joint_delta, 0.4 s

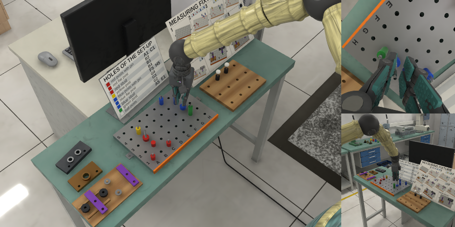R joints 114 27 32 86 -57 -49 -91, 842 -251 104, 1 1 -100, 81 58 1, 16. Torso joints 768. Camera 136 357 1212, 48 -38 -79, -64 -77 -3

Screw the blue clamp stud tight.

R502498496500506506517485
